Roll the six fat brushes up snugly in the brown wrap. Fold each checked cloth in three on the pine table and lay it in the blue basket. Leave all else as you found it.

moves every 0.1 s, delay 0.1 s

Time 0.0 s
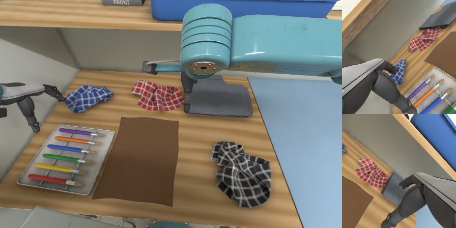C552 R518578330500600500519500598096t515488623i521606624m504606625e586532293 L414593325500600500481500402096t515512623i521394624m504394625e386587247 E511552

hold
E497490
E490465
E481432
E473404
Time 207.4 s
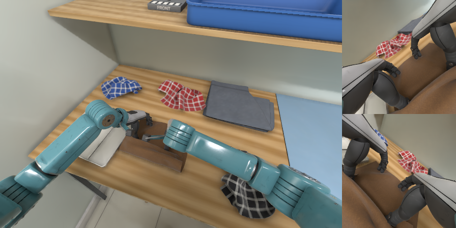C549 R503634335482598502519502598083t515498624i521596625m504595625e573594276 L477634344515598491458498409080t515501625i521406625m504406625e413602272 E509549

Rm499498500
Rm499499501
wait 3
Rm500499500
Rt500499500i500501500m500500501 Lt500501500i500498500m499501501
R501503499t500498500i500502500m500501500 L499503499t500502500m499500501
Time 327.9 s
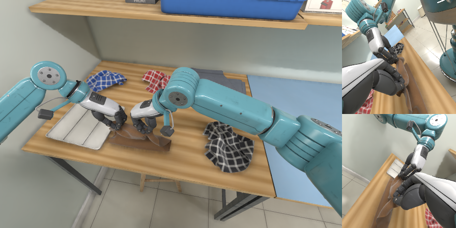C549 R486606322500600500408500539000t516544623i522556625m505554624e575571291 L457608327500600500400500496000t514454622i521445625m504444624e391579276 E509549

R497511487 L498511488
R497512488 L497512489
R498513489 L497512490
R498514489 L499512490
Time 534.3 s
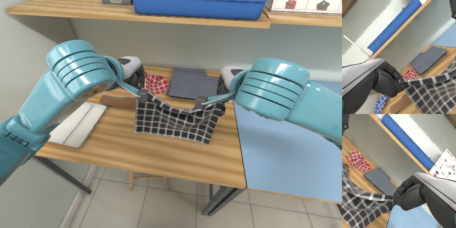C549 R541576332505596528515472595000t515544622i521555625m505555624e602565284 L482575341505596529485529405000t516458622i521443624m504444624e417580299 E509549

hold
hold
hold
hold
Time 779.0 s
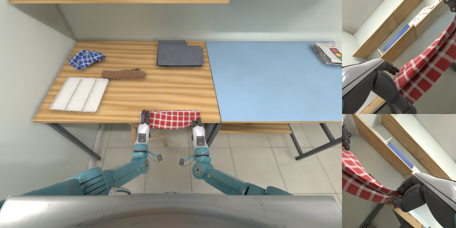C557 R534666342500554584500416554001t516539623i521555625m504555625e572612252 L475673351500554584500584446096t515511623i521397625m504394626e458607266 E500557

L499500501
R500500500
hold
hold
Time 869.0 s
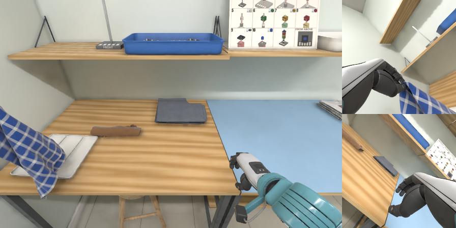C534 R555606324500594535500465594040t515520625i521574625m504574625e610604248 L395549330472570566528572436000t516459623i521445625m504444624e378579239 E500534

hold
R500497500e497501498 L500497500e502501502
R500491500e491499495 L500491499e506501505
R500484499e487494492 L500483498e508496506
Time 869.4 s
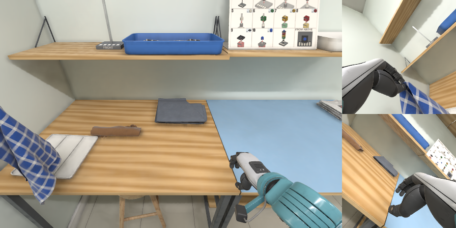C534 R555606324500594535500465594040t515520625i521574625m504574625e608605248 L395549330472570566528572436000t516459623i521445625m504444624e379581240 E500534

R500477499e486489492 L500477498501500500500e509490506
R500472499501500500500e486486495 L500473499e508485508
R500474500e488485496 L500474500e506483508
R500479500e490485495 L500478501e506484505
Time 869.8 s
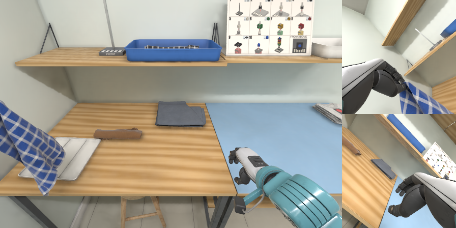C534 R555604328500593536500464593040t515520625i521574625m504574625e603609249 L395547333472569567528572437000t516459623i521445625m504444624e382584247 E500534

R500481500e491484495 L500481500e506485503
R500482500e492484495 L500482500e507486502
R500481500e492484496 L500481500e507486503
R500482500e492484496 L500481501e507486503
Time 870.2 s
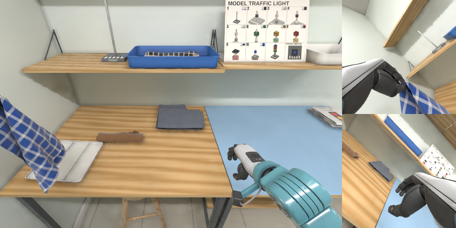C534 R555604331500593536500464593040t515520625i521574625m504574625e599612251 L395547337472569567528572437000t516459623i521445625m504444624e385587252 E500534

R500482500e491484495 L500482501e508486503
R500484501499500500500e490485493 L500485501e509488502
R500490501e489487491 L500490501499500500500e511493500
Re491495492 L500497501e509500502
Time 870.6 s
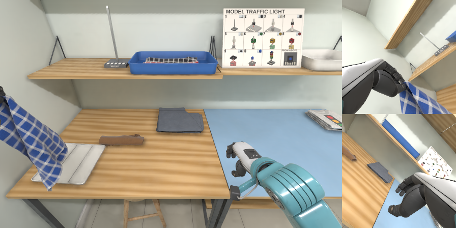C534 R555607334500594535500465594040t515520625i521574625m504574625e595614251 L395550340472570566528572436000t516459623i521445625m504444624e389591255 E500534

hold
hold
hold
hold
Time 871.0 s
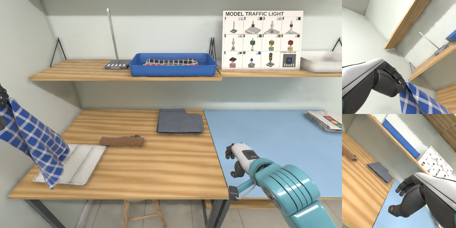C534 R555607334500594535500465594040t515520625i521574625m504574625e594614250 L395550340472570566528572436000t516459623i521445625m504444624e390591255 E500534

hold
hold
hold
hold
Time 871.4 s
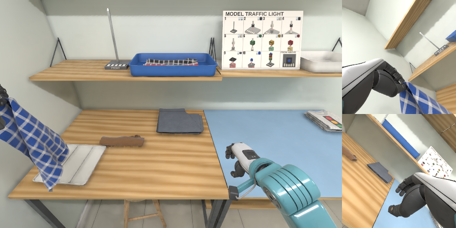C534 R555607334500594535500465594040t515520625i521574625m504574625e594614250 L395550340472570566528572436000t516459623i521445625m504444624e390591255 E500534

hold
hold
hold
hold
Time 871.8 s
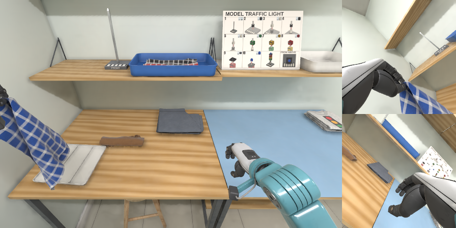C534 R555607334500594535500465594040t515520625i521574625m504574625e594614250 L395550340472570566528572436000t516459623i521445625m504444624e390591255 E500534

hold
hold
hold
hold
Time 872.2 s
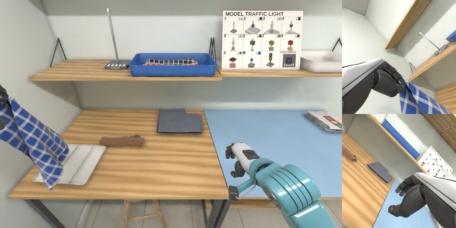C534 R555607334500594535500465594040t515520625i521574625m504574625e594614250 L395550340472570566528572436000t516459623i521445625m504444624e390591255 E500534

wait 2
R500500501500500501500 L503500501
R499501502500500503500 L507500503500501500500
R498502503499500506500 L513500506500502500500
R498502504498500508500 L517500509499503500500
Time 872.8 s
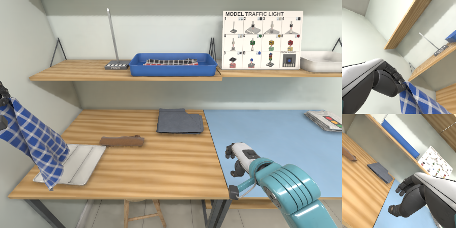C534 R555607335495594534501466594040t515520625i521574625m504574625e593614249 L398550341473570566527572436000t516459623i521445625m504444624e390591257 E500534

R497503505498501509500 L521500510499504500500
R497503506499501510500 L523500511499504499500
R497503506499500511500 L524500512499504499500
R497503506498500511500 L524500512499504500500
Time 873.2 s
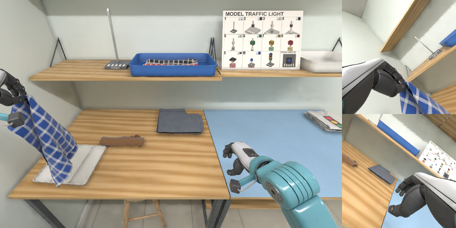C534 R553608336484593532506468595040t516520625i521574625m504574625e592615249 L407550345477571567524571433000t516459623i521446625m504444624e393590264 E500534

R497503506498501511500 L525501512499504500500
R496503506499501511500 L524501512499504500500
R497504506499500511500 L524500512500505499500
R497504506498500510500 L524500511500505499500
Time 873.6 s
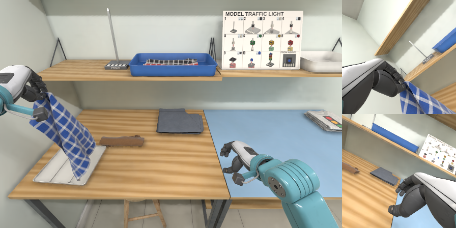C534 R551610339467590530512473595040t516520625i521574625m504574625e590616248 L419550351481572567519570431000t516459623i521446625m504444624e398589271 E500534

R497504506498501510500 L525501511499504500500
R497503506499501511500 L525501510499504500500
R497503505499501511500 L525501509499505500500
R496504505499501511500 L525501508499505500500
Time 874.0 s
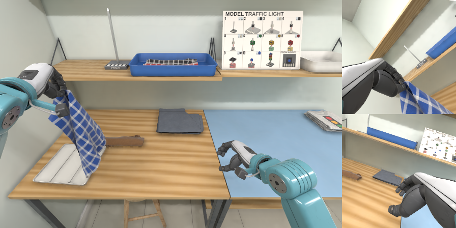C534 R549611341455585528517477596040t515520625i521574625m504574625e588616247 L428551355485573567516569429000t516459623i521446625m504444624e404589277 E500534

R495503506499501511500 L525501507499504500500
R495503506499501511500 L526501506500504500500
R495503506499502510500 L527502505500505499500
R494503506500502510500 L526501504499505499500
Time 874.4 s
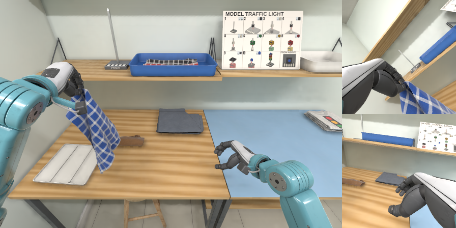C534 R546612344442576528522482596040t515520625i521574625m504574625e585617246 L441552358490573567511568427000t516459623i521446625m504444624e410589282 E500534

R494502505500502511500 L526502504499505500500e511497509
R494503505500503511500 L526502504499505500500
R494503506500503510500e497501498 L526502504499505500500
R494503506500502510500e504500499 L527502504499505500500
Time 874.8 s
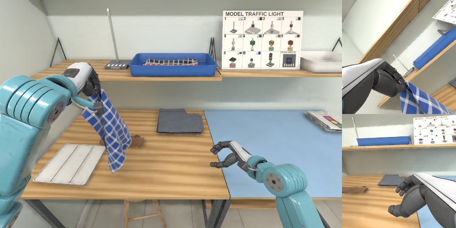C534 R543613347431566530528486595040t516520625i521574625m504574625e582618245 L452552360495575566505567426000t516459623i521446625m504444624e415588286 E500534

R494502506500502511500e501500499 L527501504500505500500
R493503505500502511500e495501498 L526502504500505500500
R493503505500502511500e498501498 L526502504499505500500
R493503505500503511500e503500499 L526502504499505500500
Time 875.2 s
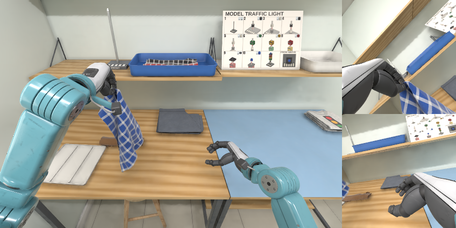C534 R540614349423556532532491594040t515520625i521574625m504574625e581619245 L462553362499575566501566425000t516459623i521446625m504444624e421588289 E500534

R494503506500503511500 L527501505499504499500
R494502505500502510500 L527501504499504499500
R494503505500502509500 L524501504500504500500
R494502504500502508500e498500500 L520502503500504500500
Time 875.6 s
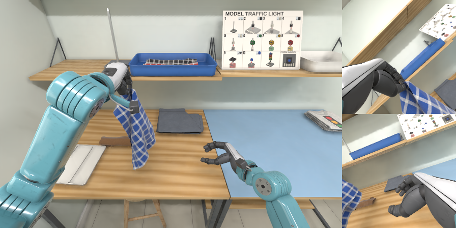C534 R537614352416542535537497593040t516520625i521574625m504574625e580619244 L475554364504576565496565424000t516459623i521446625m504444624e428587292 E500534

R496502503500501506500e504499500 L515502502500503500500
R498501502500501504500e505498501 L510501502500502500500
L505500501
R499500501500500501500
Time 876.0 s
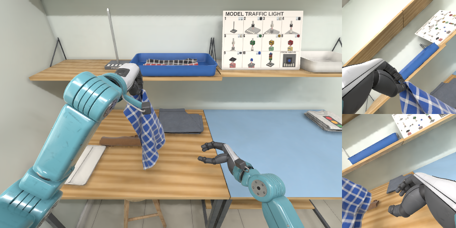C534 R536615353414537536539499592040t515520625i521574625m504574625e581619244 L480554365506576565493565424000t516459623i521446625m504444624e431587293 E500534

hold
R500500500
hold
L500500500
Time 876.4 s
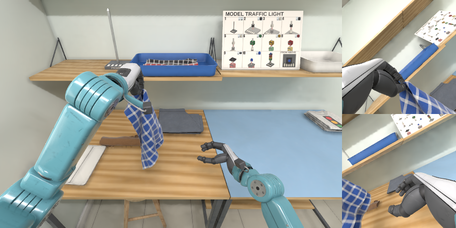C534 R536615353414536536538500592040t515520625i521574625m504574625e581619244 L480554365506576565493565424000t516459623i521446625m504444624e431587293 E500534

hold
hold
hold
hold
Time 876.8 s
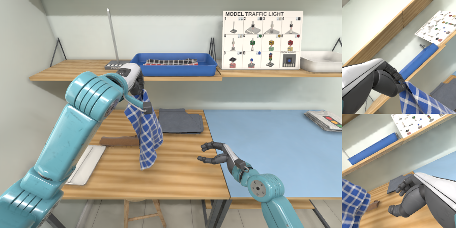C534 R536615353414536536538500592040t515520625i521574625m504574625e581619244 L480554365506576565493565424000t516459623i521446625m504444624e431587293 E500534

hold
hold
hold
hold
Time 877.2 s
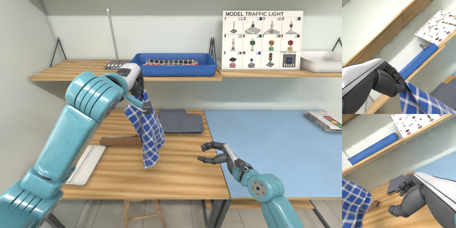C534 R536615353414536536538500592040t515520625i521574625m504574625e581619244 L480554365506576565493565424000t516459623i521446625m504444624e431587293 E500534

hold
hold
hold
hold
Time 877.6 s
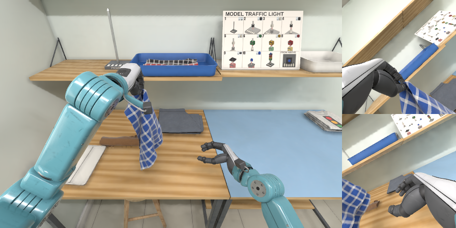C534 R536615353414536536538500592040t515520625i521574625m504574625e581619244 L480554365506576565493565424000t516459623i521446625m504444624e431587293 E500534

hold
hold
hold
hold
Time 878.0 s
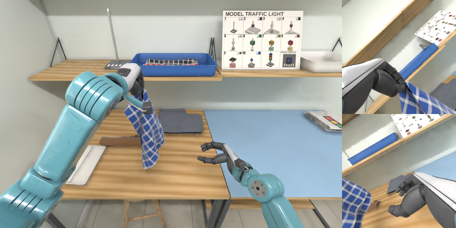C534 R536615353414536536538500592040t515520625i521574625m504574625e581619244 L480554365506576565493565424000t516459623i521446625m504444624e431587293 E500534

hold
hold
hold
hold
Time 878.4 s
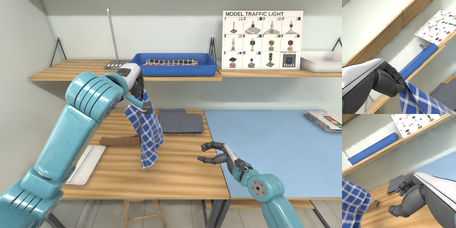C534 R536615353414536536538500592040t515520625i521574625m504574625e581619244 L480554365506576565493565424000t516459623i521446625m504444624e431587293 E500534

hold
hold
hold
hold
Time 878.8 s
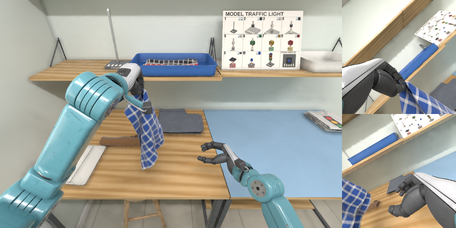C534 R536615353414536536538500592040t515520625i521574625m504574625e581619244 L480554365506576565493565424000t516459623i521446625m504444624e431587293 E500534

hold
hold
hold
hold
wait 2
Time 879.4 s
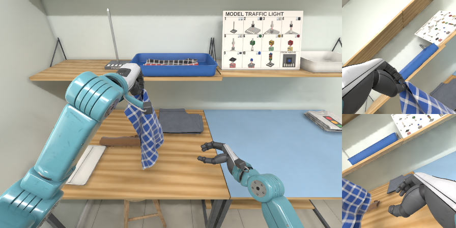C534 R536615353414536536538500592040t515520625i521574625m504574625e581619244 L480554365506576565493565424000t516459623i521446625m504444624e431587293 E500534

hold
L500500500500502500500
L500500500500504500500
L499500500500506500500
L500500500500508500500
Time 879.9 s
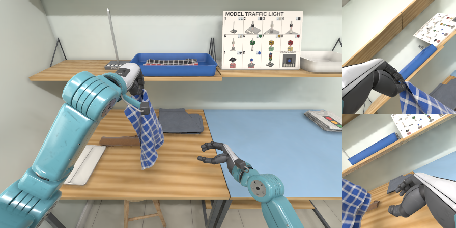C534 R536615353414536536538500592040t515520625i521574625m504574625e581619244 L480554365509576564489565425000t516459623i521446625m504444624e429587292 E500534

L500500500500510500500
L499500500500511500500
L499500501499512500500
L500500501500512500500
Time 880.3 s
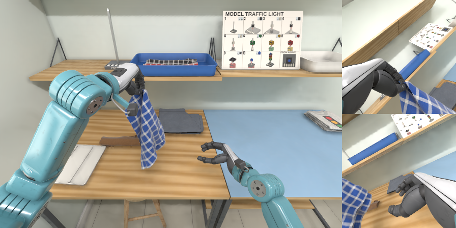C534 R536615353414536536538500592040t515520625i521574625m504574625e581619244 L480554365520577561476564427000t516459623i521446625m504444624e424587291 E500534

L500500500500511500500
L500500500500511500500
L500500501500512500500
L500500501500512500500
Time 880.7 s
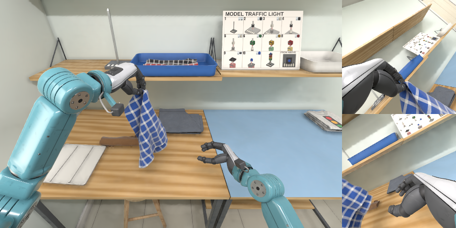C534 R536615353414536536538500592040t515520625i521574625m504574625e581619244 L481555365531576557464565433000t516459623i521446625m504444624e419586290 E500534

L499500501500512500500
L500500501500512500500
L500501501500511500500
L500501501500511500500
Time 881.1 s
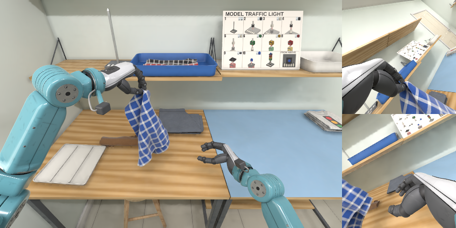C534 R536615353414536536538500592040t515520625i521574625m504574625e581619244 L481555365539576552454565439000t516459623i521446625m504444624e415584289 E500534

L500500501499512500500
L500500501500512500500
L500500501500511500500
L500500501500511500500
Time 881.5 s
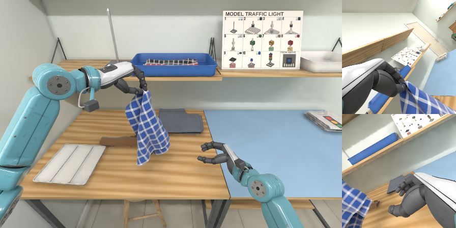C534 R536615353414536536538500592040t515520625i521574625m504574625e581619244 L481555365547577544444564448000t516459623i521446625m504444624e413581289 E500534

L500500501500512500500
L500500501500512500500
L501500500500511500500
L501500500500511500500
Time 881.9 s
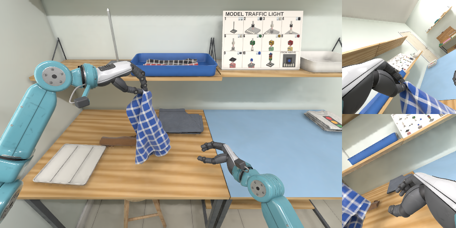C534 R536615353414536536538500592040t515520625i521574625m504574625e581619244 L482555365554576536436564458000t516459623i521446625m504444624e414579291 E500534

L500500501499511500500
L500500502499509501500
L500500501500506501500
L501500500500504500500
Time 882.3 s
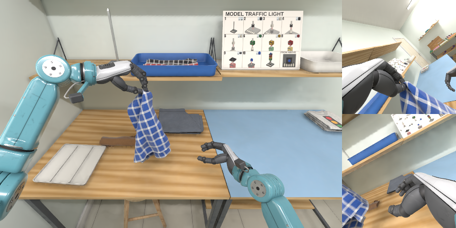C534 R536615353414536536538500592040t515520625i521574625m504574625e581619244 L482555365558577527430564467000t516459623i521446625m504444624e416576294 E500534

L500501500500502500500
L500500500500501500500
hold
hold
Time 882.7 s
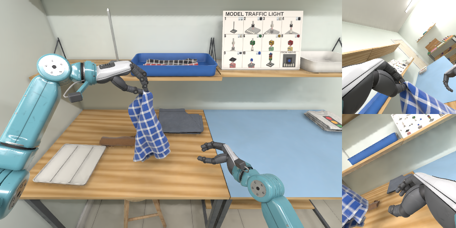C534 R536615353414536536538500592040t515520625i521574625m504574625e581619244 L482555365558577526430564468000t516459623i521446625m504444624e416576294 E500534

hold
hold
hold
hold
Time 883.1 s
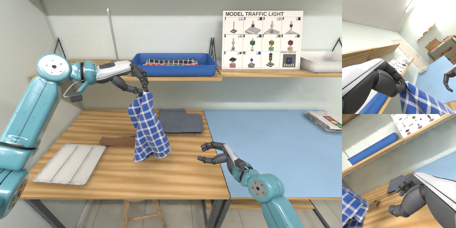C534 R536615353414536536538500592040t515520625i521574625m504574625e581619244 L482555365558577526430564468000t516459623i521446625m504444624e416576294 E500534

hold
hold
hold
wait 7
R499500499t500495499i500505500m500505500 L500499500500499500500
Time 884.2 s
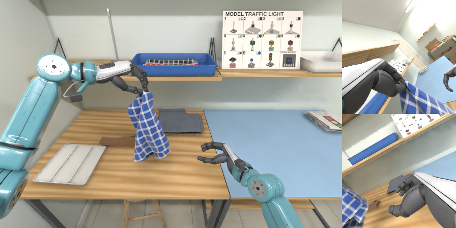C534 R536615353414536536538500592040t515519625i521574625m504575625e581619244 L482555365558577527430564468000t516459623i521446625m504444624e416576294 E500534

R498501499500501501500t500492499i500508500m500508500 L500498500500497500500
R497501498501501502500t500493500 L500497500500494500500
R496502497501501503500m500503500 L500496500500492500500
R495502497502501504500 L501494500501491499500
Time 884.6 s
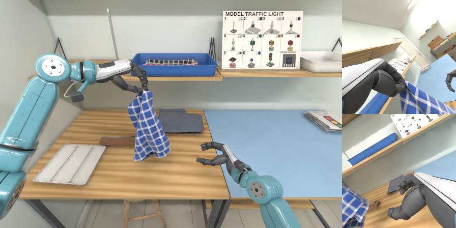C534 R534615352413533537540500592055t515512625i521582625m504582625e580619243 L482553365555577532433564462000t516459623i521446625m504444624e415577293 E500534

R494502497502501504500e500501494 L501494500501490499500
R493503497502501504500e500501494 L500494500500489499500
R494503496502502504500e496502493 L500493500500489500500
R494503496502502504500 L501493500501489500500
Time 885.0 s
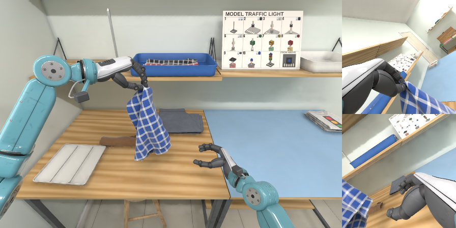C534 R531616351412527540542499591055t515512625i521582625m504582625e579620240 L482550366550576541441565452000t516459623i521446625m504444624e413577292 E500534

R494502496502501504500 L501493500501489500500
R493503497502501504500 L501493500500489499500
R493503497502502504500 L501493501500489499500
R493503497501502504500 L501494501501489500500
